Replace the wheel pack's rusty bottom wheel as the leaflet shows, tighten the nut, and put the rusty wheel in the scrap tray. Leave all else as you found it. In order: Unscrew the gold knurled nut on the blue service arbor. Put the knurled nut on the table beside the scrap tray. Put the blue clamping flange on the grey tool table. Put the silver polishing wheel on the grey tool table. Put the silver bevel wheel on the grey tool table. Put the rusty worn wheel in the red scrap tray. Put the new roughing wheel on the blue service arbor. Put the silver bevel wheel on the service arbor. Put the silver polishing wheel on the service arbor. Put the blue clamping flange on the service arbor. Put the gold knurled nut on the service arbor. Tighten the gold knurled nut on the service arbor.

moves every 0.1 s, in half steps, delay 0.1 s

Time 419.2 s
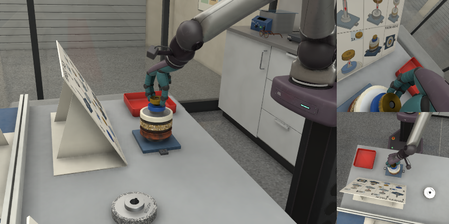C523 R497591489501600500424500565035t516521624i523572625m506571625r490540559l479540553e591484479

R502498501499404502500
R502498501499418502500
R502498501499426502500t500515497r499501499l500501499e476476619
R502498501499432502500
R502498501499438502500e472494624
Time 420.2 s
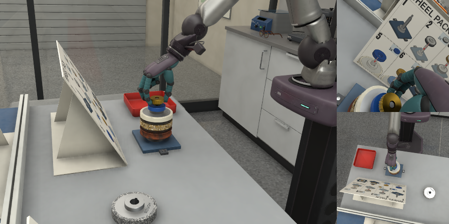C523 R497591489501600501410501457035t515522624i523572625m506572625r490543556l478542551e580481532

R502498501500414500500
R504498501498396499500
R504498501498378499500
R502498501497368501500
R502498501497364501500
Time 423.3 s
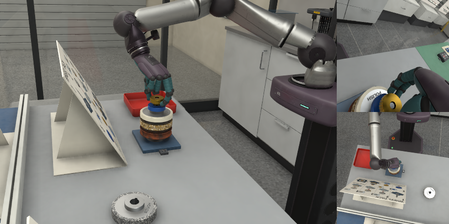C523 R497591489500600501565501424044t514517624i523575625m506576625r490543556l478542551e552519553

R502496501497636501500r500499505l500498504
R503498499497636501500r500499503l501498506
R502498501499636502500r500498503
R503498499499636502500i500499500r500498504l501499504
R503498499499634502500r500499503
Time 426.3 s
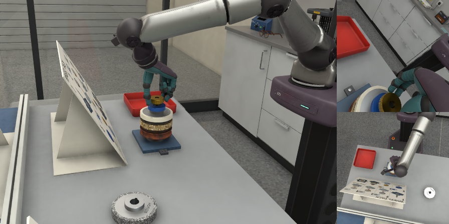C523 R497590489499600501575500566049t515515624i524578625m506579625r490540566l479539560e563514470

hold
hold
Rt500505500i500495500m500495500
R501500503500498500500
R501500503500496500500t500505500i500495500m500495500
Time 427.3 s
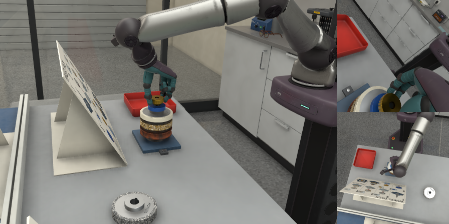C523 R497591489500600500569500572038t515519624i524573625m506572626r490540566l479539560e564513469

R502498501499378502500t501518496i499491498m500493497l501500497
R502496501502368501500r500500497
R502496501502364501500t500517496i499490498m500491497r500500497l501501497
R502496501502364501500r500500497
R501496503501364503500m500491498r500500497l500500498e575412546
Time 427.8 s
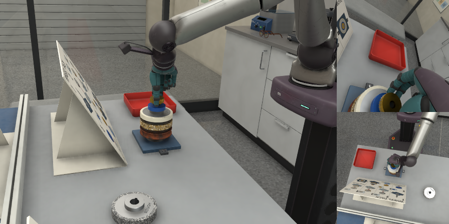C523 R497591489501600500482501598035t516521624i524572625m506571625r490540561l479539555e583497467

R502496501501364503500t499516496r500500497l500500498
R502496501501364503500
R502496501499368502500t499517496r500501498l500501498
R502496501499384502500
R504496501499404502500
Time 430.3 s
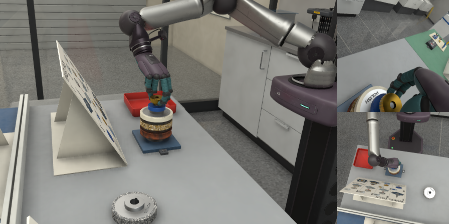C523 R497590489500600499580500440035t514521624i524571625m505572626r490542556l478542551e547524548

R503498499503422499500
hold
hold
R504498501t502517497r500501500
hold
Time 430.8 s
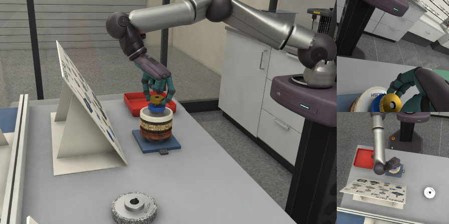C523 R497590489500600500595500470035t514521624i524571625m505571625r490543556l478542551e543527539

R504498501500502500500t501510498i499495499m500495498
R502498501500508500500t500502500i500499500m500499500r500499500
R502498501500528500500t500499500i500502500m500502500
R502498501499566502500t500497500i500504500m500504500
R502498501499602502500t501495500i500506500m500507500r500500501l500499501
R503498503500626500500t501495500i500506500r500499502e562456599
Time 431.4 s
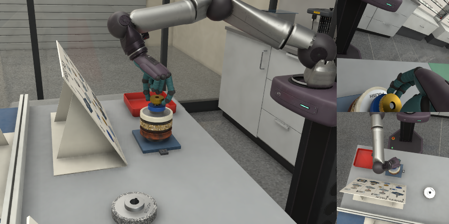C523 R497590489500600500586500449041t514518624i524574625m505574625r490542556l478542551e547523546

R504496501498634499500t501498500i500503500m501503500r500499506l501498505
R502496501498636499500r500499505l501499503
R503496499497636501500l501499506
R502498501497636501500r500500502
R502498501497634501500r500500502l500499504
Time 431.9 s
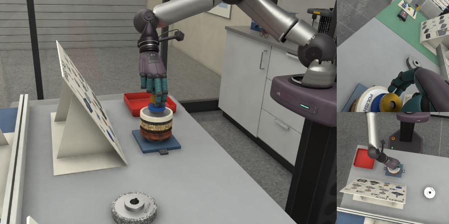C523 R497590489501600501506501400048t515515624i524578625m506578626r490541562l479540557e564507561

R502500501499634502500r500500502l500500502
R503500499499628502500r500500502l500500501
R503498499499610502500r500500502
R502496501499592504500
R501496503501580503500e540436355
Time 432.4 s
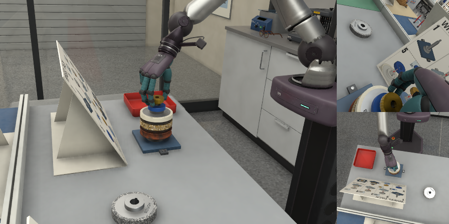C523 R497591489502600500424501435048t515515624i524578625m506578626r490541565l479539559e578484540

R501494503501574503500
R500494500501566503500e534468359
R501494498499562502500
R500494500499558502500e530492372
R502494501500560500500e530500372
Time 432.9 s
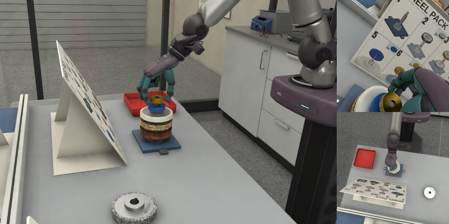C523 R497591489501600499402501481048t515515624i524578625m506578626r490541566l479539559e585477511

R502496501502566501500e528508376
R502498501502572501500
R500496500502578501500
R500496500502594501500e514538386
R500496500502612501500
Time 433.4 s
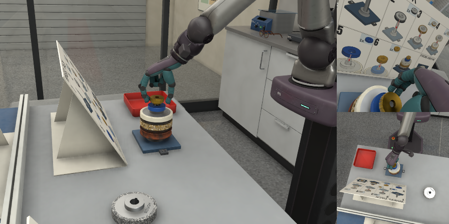C523 R497590489501600499405501533048t515515624i524578625m506578626r490541566l479539559e591481486

R500498500502626501500
R500498500502632501500
R502500501501634498500
R502502501501634498500
R502502501499634497500
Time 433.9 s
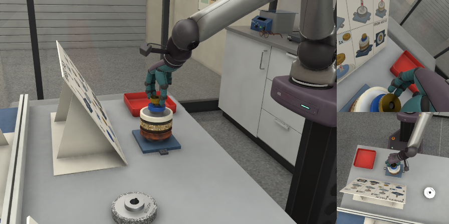C523 R497590489499600499461500592048t515515624i524578625m506578626r490541566l479539559e586492470

R502502501499634497500
R504500501499634497500
R503500503499632497500
R503500503499598496500
R503500503497554497500
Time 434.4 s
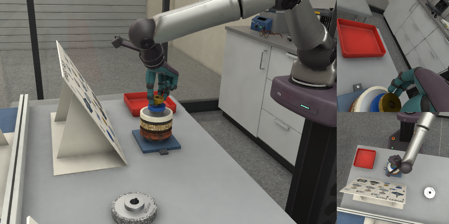C523 R497590489498600501556500583048t515515624i524578625m506578626r490541566l479539559e568510468

R504500501497518497500
hold
hold
Rt500504500i500497500m500496500
R501500503500498500500t500505500i500495500m500494500
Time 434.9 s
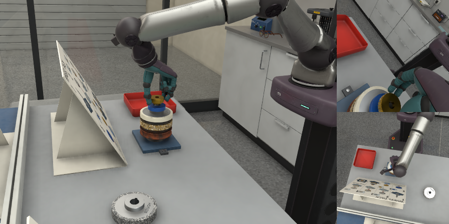C523 R497590489500600500574500567048t515515624i524578625m506578626r490541566l479539559e563513470

R501498503500496500500t500505500i500495500
R501498503500494500500t500504500i500495500m500494500
R501498503500492500500t500499500i500495500m500494500
R502498501500482500500t500501500i500499500m500499500
R500498500499446502500t501511498i499496499m500496498r500500499l500500499
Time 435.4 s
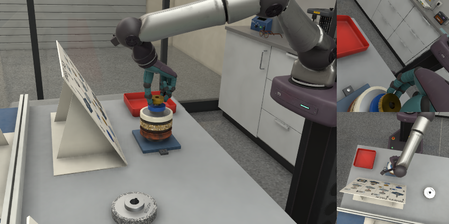C523 R497590489500600500572500569038t515519625i524572626m506571626r490541566l479539559e563513470

R500498500499408502500t502521495i499492498m500492496r500500497l500500497
R502498501500380500500t502527493i499488497m500487495l501500497e582430479
R501498503502370501500t501524494i499487497r500500497
R501496503502366501500t501525494i498486497m499486496r500500497l501501498
R501496503501366503500t501525493l501500498
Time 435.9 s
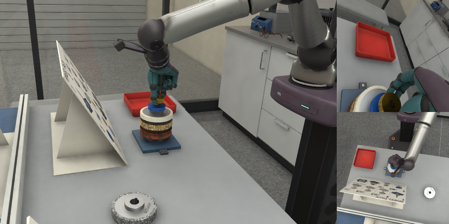C523 R497590489500600500508500600035t515522624i524571625m506571625r490541562l479539556e580499467

R502496501501366503500r500500497l500500498
R502498501501366503500l500500498
R502498501501366503500r499500497l500500498
R502498501500368500500
R502498501499386502500r500501498l500501498
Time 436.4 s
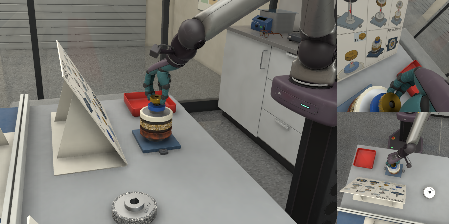C523 R497590489500600500420500561034t515522624i523571625m505571626r490540558l479540553e591483481

R502496501499408502500
R502498501499424502500
R502498501499432502500r499501499l500501499e479482611
R501498503499436502500
R501498503499440502500e475498621
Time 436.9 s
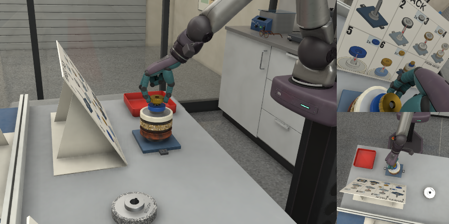C523 R497590489501600500400501504034t515522624i523571625m505571626r490541557l478541551e588477500

R501498503500442500500
R502498501500442500500e472516628
R504498501500436500500e470528636
R504498501498426499500t500524493m501487495r500501500
R502498501498416499500e460562656
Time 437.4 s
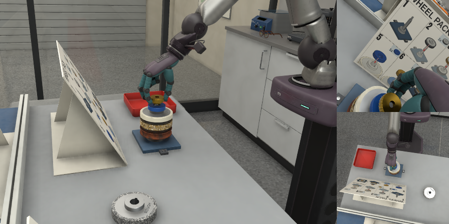C523 R497590489500600501410501455034t515522624i524572625m505571626r490542556l478542551e581481533

R502498501498404499500
R502498501498388499500
R504498501498376499500
R504498501498368499500
R504498501498366499500
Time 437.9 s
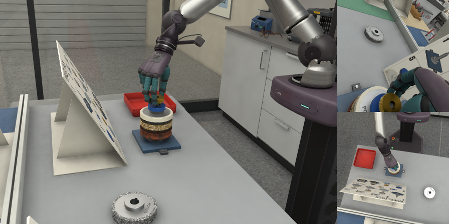C523 R497590489500600501468501405035t514522624i524571625m506571626r490543556l478542551e568503560

R504498501500366500500
R504498501500366500500
R504498501500366500500
R504498501500366500500t503524493
R504498501503366499500
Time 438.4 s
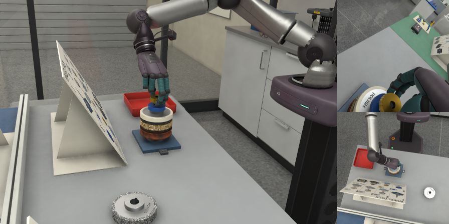C523 R497590489499600499563500422035t513522624i524571625m506571625r490543556l478542551e549522551

R504498499503392499500
R504498499503434499500
hold
hold
hold
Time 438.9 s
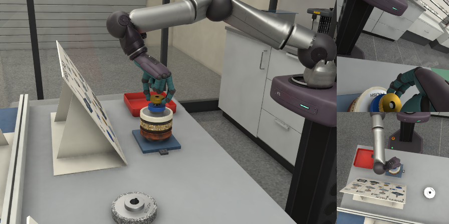C523 R497590489500600499595500470035t513521624i524571625m506571625r490543556l478542551e544526539

R504494501
R504488501t504525493
R504480501500512500500
R502472501500524500500
R502468501500536500500
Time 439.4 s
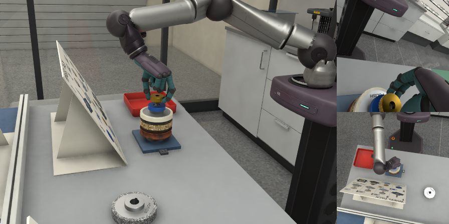C523 R497588489500600500594500467035t514521624i524571625m506571625r490543556l478542551e544525540

R502470501500546500500e517484534
R502478501500568500500e530478553
R502488501500590500500e544468571
R502492501500606500500
R502494501497612501500
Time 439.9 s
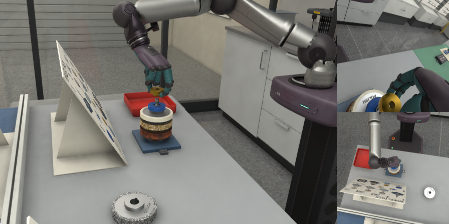C523 R497584489500600501575500434035t515521624i524571625m506571625r490543556l478542551e549521548

R502496501497614501500
R504498501497614501500
R504498501498614499500
R501496503498610499500
R496492511499582502500
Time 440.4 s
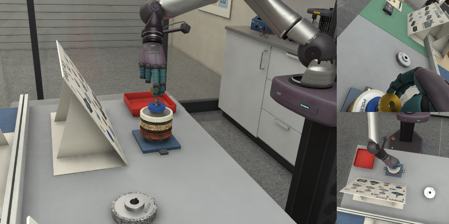C523 R497583489501600500493500400035t515521624i524571625m506570625r490543556l478542551e568502560

R489490524499552502500
R479498546499536502500
R471510562500536500500
R468522571500542500500
R468528569499546502500
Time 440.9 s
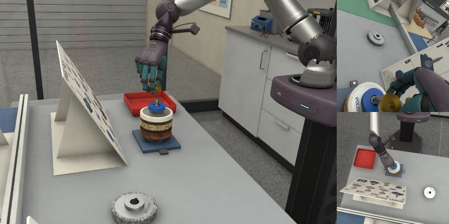C523 R493584497501600500454500411035t515521624i524571625m506570625r490543556l478542551e575496559

R473536563499548502500
R475540557501548503500
R477544551502548501500
R478546547502546501500
R480550544500548500500
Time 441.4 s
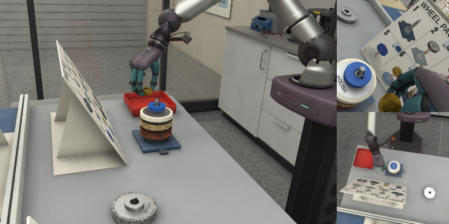C523 R486593510500600500426500433035t515521624i524571625m506570625r490543556l478542551e575494557

R483554541500548500500
R484560537500548500500
R486566531502546501500
R490576526502546501500
R492582521501544503500
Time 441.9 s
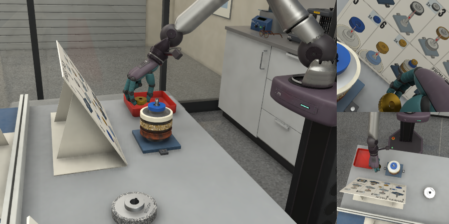C523 R483604518501600499408500460035t515521624i524571625m506570625r490543556l478542551e570494549

R497578514501536503500
R499568508502526501500
R501548503
R502532501
hold
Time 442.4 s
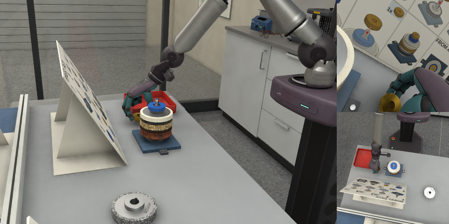C523 R481620520500600500401500484035t515521624i524571625m506570625r490543556l478542551e560498538

R503506499
hold
hold
hold
hold
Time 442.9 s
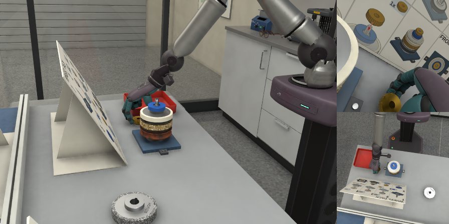C523 R481623520500600500401500484035t515521624i524571625m506570625r490543556l478542551e559499537

hold
hold
R503498497
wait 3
R502498501t502520495i499490497m500491497
Rt501507499i500497499m500497499
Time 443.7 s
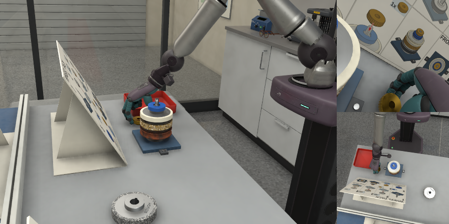C523 R481623520500600500401500484035t515521624i524571625m506571625r490543556l478542551e559499537

R502496501t500499500i500501500m500501500
R502492501t500497500i500503500m500503500
R502482501t500495500i499505500m500505500
R503470499497502501500t500484500i499517500m500517500r500499502l500499504
R505452498494506500500t500486500i500514500m500514500r500498506l500499503
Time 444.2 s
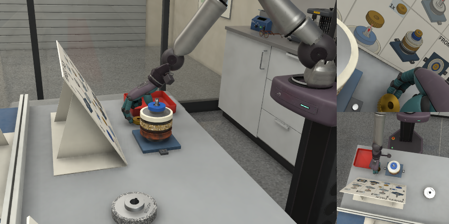C523 R481620520500600500401500484050t515514624i524579626m506578625r490542557l478541552e560498537

R508440495487510500500t500491500i500509500r500499504l501498506
R514436490479514499500t500499500l500499503
R518442485471520498500r500500502l500500503
R523452483465524498500l500500502
R523458483464524500500r500500502
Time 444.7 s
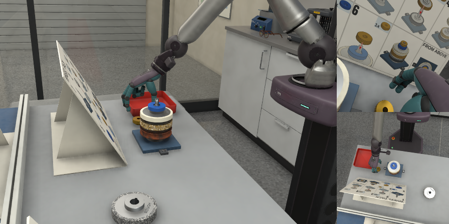C523 R484609518500599487400500494067t515506624i524588626m507588625r490541562l478540557e567492540

R523462483464524500500r500500502
R523464483463524501500r500500502l501500501
R525468479463526503500r500500502l501500501
R527468480464526504500
R527468478466524507500r500499501
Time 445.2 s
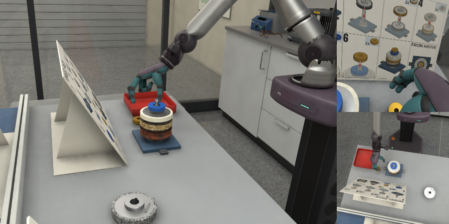C523 R488601513495592461401500513067t515506625i524588626m507588625r490541565l479539559e575491551

R530466477466524507500r500499501
R533464474465524509500
R534458470467524509500
R542450460473518509500
R546444451483512506500
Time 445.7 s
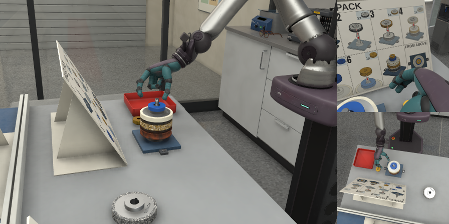C523 R494593506481579442405500531067t515506625i524588626m507588625r490540566l479539559e583493564

R541452453
R531466462
R516484478
hold
hold
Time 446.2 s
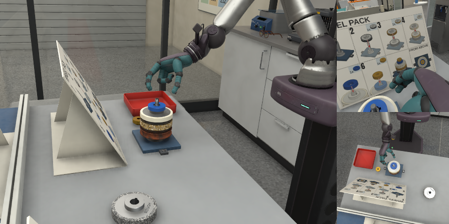C523 R501585498477575439406500535067t515506625i524588626m507588625r490540566l479539559e590487561

hold
hold
Rt500498500i499503500m499495499
Rt500493500i496509500m498478490
Rt501486499i494514499m499463472
Rt500484498i493514498m500464459
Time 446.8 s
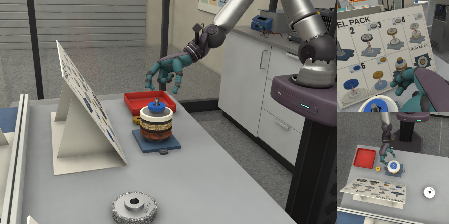C523 R500585498477575438406500534066t515499625i520597626m503565614r490540566l479539559e590487561

Ri495509498m503479461
Rt500494499
Rm500498491
Rm500500497
Rm500500499
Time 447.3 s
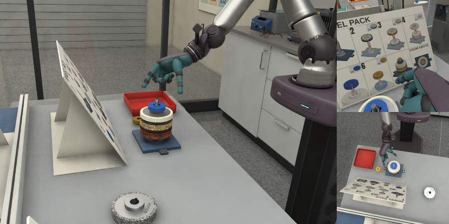C523 R500585498477575438406500534072t515488623i515605624m506544575r490540566l479539559e590487561

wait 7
R499510491t500517502i500482502
R495522479
R490538464t500514501
R485548458t500502500i500498500
R488544462t500511500i500489500m500500498r500501498l500500499
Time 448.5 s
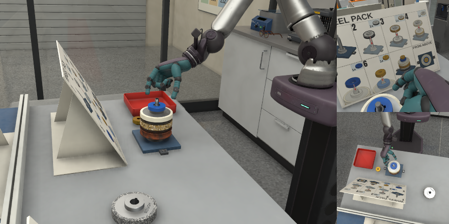C523 R499590493478575438406500534047t515504625i515588626m506544574r490540566l479539559e582491561

R491534471t500504500i500496500m500500499r500501500l500499500
R497518484t501513499i501489499m500500498r500500498l500500499
Rt500496500i500506500m500500501r500500501l500500501
Rt500495500
Ri499508500
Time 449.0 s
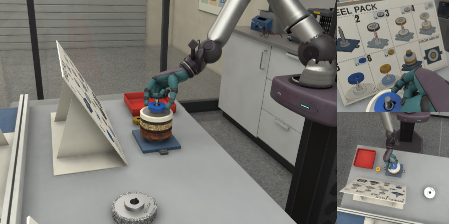C523 R498595490477575438406500534041t515509625i515585626m506544574r490540565l478539559e576495560

Ri500503500
Rt500503500i500497500
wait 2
Rt500502500i500496500
Ri500496500
Rt500502500i500496500
